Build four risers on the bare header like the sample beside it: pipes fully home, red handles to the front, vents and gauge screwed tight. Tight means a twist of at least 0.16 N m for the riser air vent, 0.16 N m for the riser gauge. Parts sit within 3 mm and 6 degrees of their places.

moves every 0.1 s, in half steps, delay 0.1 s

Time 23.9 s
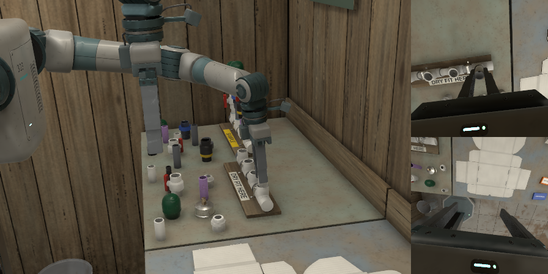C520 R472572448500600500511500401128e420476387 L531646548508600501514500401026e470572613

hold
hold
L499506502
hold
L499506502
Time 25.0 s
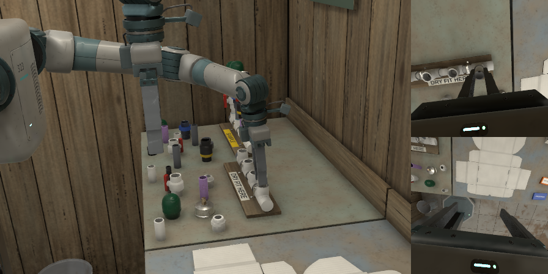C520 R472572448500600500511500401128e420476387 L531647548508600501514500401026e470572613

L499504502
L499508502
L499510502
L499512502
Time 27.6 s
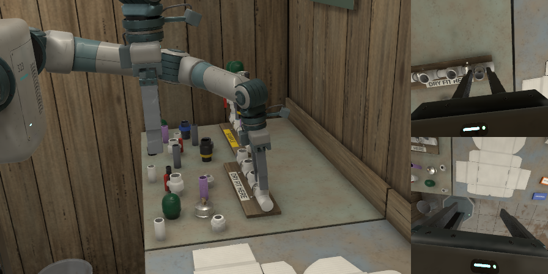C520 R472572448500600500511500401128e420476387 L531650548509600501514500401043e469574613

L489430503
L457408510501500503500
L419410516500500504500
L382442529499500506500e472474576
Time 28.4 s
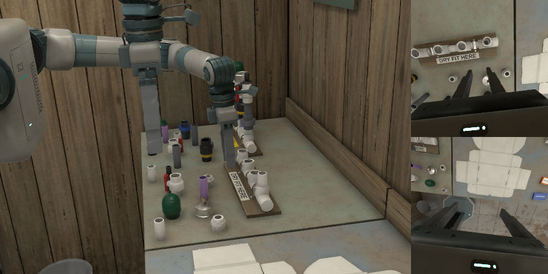C520 R472572448500600500511500401128e420476387 L506635556505600500514500401043e463568629

L390564570499500509500
L425562549
L459550527500500504500
L484532512
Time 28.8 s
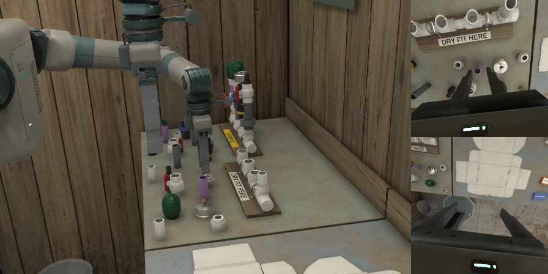C520 R472572449500600500511500401128e420476387 L490645566502600500514499401043e453574643

L494520503
hold
hold
hold
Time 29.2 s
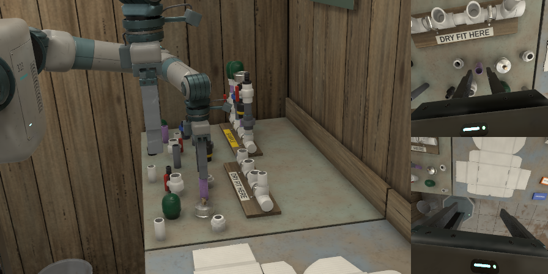C520 R472572448500600500511500401128e420476387 L489648567500600500514500401043e451576644

L497502501
L497520501
L496540502
L496552502
L496554502
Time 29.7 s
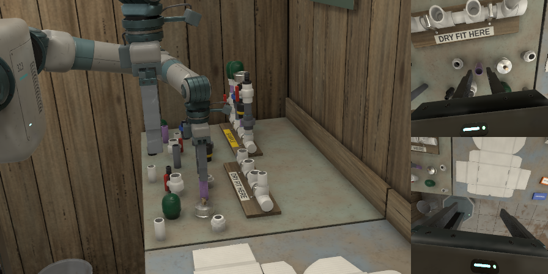C520 R472572449500600500511500401128e420476387 L489651567500600500514500401043e450578643

L497538501
L497520501500500500500
hold
hold
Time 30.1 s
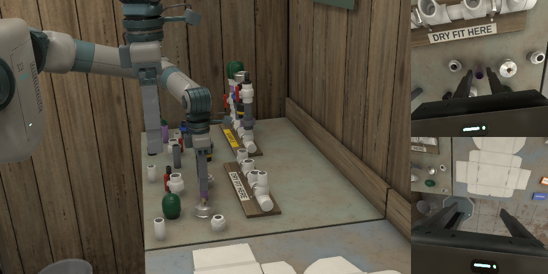C520 R472572449500600500511500401128e420476387 L489658567500600500514500401043e449582643

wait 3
L500498500
hold
hold
L498498499
hold
hold
L497498501500500500460
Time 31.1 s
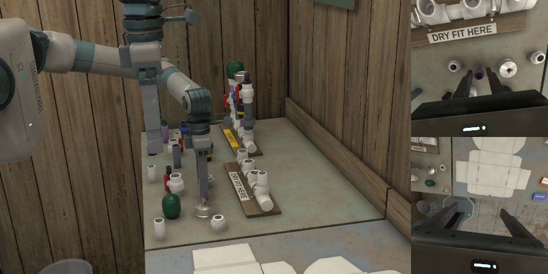C520 R472572449500600500511500401128e420476387 L489658567500600500514500401043e450582643

L497498501500500500460e503494499
L497498501500500500465
hold
L504482500
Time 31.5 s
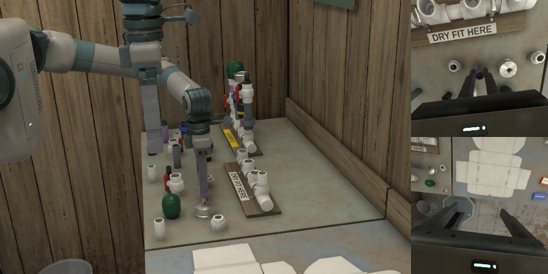C520 R472572449500600500511500401128e420476387 L489658567500600500514500401026e450581643

L515452502
L545428503
L582420506
L615422509
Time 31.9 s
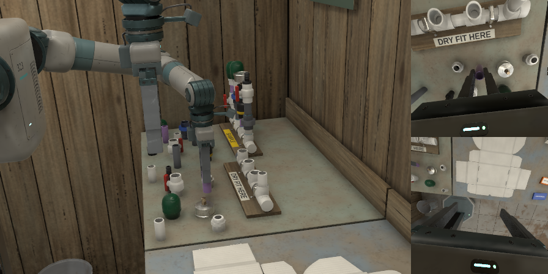C520 R472572449500600500511500401128e420476387 L493651567500600500514500401026e451578642

L635426511e551448451
L641432512
L641438512499500497500
L617456510
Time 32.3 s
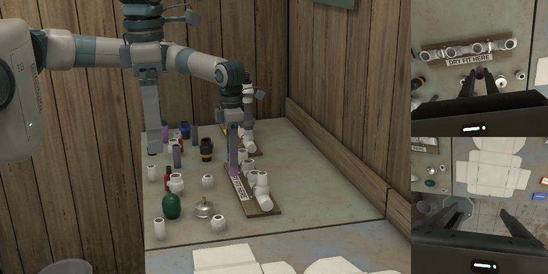C520 R472572449500600500511500401128e420476387 L515639569499600500514500401026e459570636

L579484507
L541506505
L515514502
L503512502
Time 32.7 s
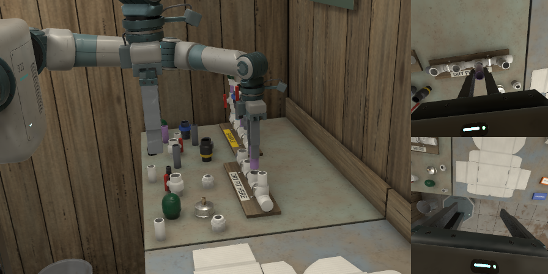C520 R472572448500600500511500401128e420476387 L528637570500600499514499401026e464567628

hold
hold
hold
hold
L496504502
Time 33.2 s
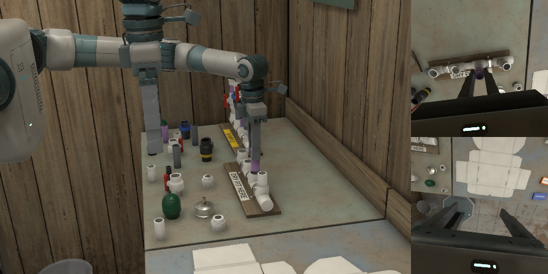C520 R472572448500600500511500401128e420476387 L528638570500600499514499401026e464568627

L496510502
L496520502
L497528501
L497534501
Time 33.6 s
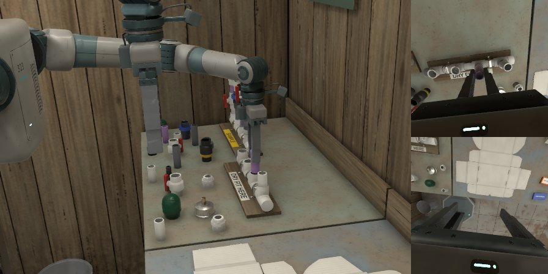C520 R472572448500600500511500401128e420476387 L528640570500600500514499401026e464569627

L498534499
L500524500
L500512500
hold
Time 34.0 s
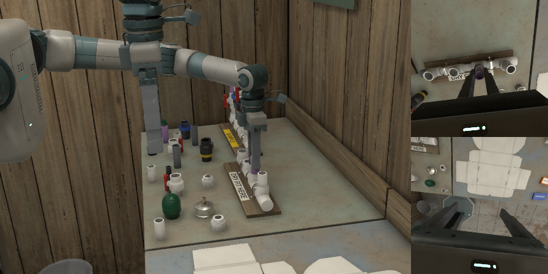C520 R472572449500600500511500401128e420476387 L528645570500600500514500401026e464571627

hold
hold
L500502500500500500517
L500498500
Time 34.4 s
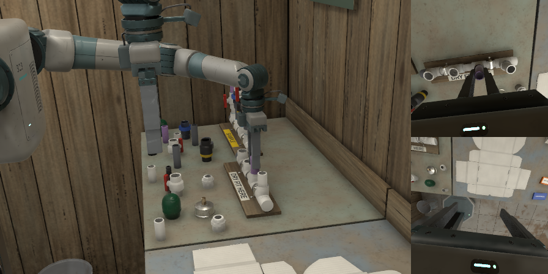C520 R472572448500600500511500401128e420476387 L528645570500600500514500401026e464571626

L497496501
L497490501
L495488501
L496480502e502486501
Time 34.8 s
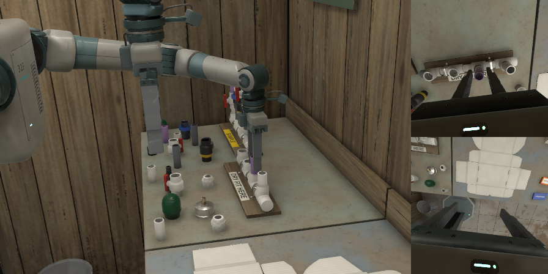C520 R472572448500600500511500401128e420476387 L529645570500600500514500401043e464571626

L496454502e506472501
L494422503e504456509
L472394516e494444531
L444386530
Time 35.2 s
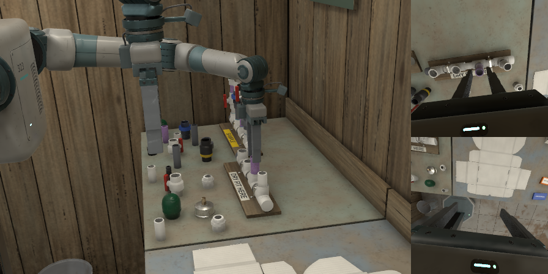C520 R472572448500600500511500401128e420476387 L528637570500600500514500401043e464567627

L407414553
L379454569
L363494585
L363514594
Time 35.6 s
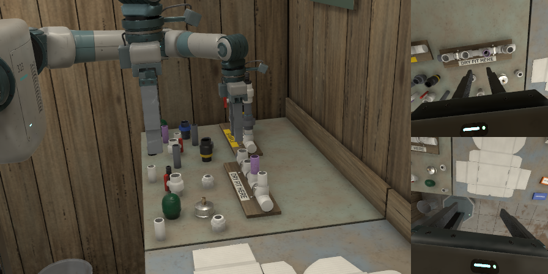C520 R472572448500600500511500401128e420476387 L513624579501600500514500401043e458560640

L367526603
L374530610e382506605
L381532618e369502602
L385532623e362496596
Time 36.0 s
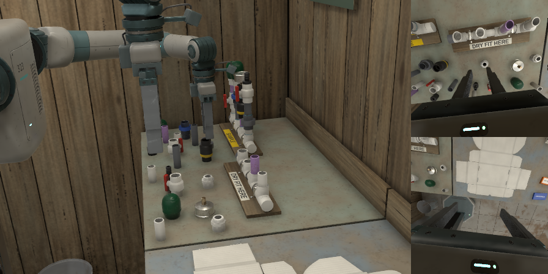C520 R472572449500600500511500401128e420476387 L492628595501600500514500401043e440562659

L390530626
L394534624
L402548614
L412562600
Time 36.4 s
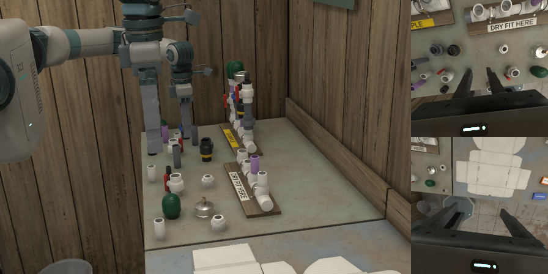C520 R472572449500600500511500401128e420476387 L475634616501600499514499401043e416561674

L439560569
L466550538
L488532514
L496520502
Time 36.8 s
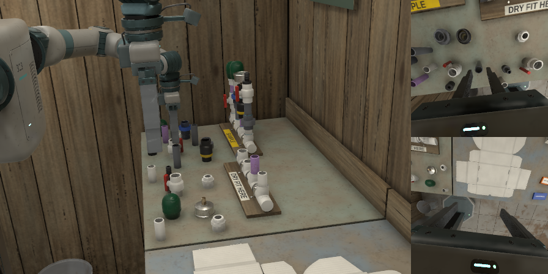C520 R472572449500600500511500401128e420476387 L465643627500600499514499401043e400562680

L498508499
hold
hold
hold
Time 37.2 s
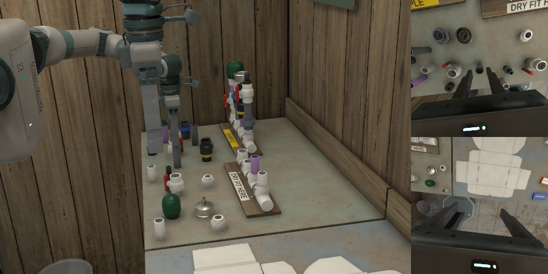C520 R472572449500600500511500401128e420476387 L465645627500600500514500401043e399562680

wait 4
L498498496
hold
hold
hold
